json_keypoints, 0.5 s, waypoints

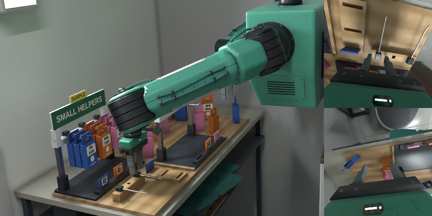R 395 -320 185, 0 0 -100, 0 100 0, 66. L 518 259 78, -1 0 -100, 0 100 0, 38. Base. Camera -272 1444 724, 47 -83 -29, -88 -47 -8
{"right": {"points": [395.5, -319.6, 304.7, 395.3, -363.2, 184.9, 395.3, -276.9, 184.5]}, "left": {"points": [518.9, 259.5, 197.8, 518.3, 288.4, 77.7, 518.2, 230.3, 77.8]}, "base": [0.0, 0.0, 0.000]}

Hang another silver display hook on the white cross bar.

{"right": {"points": [395.6, -319.7, 304.7, 395.4, -363.3, 184.9, 395.4, -276.9, 184.6]}, "left": {"points": [518.3, 259.3, 179.3, 518.3, 288.0, 59.2, 518.1, 229.9, 59.4]}}
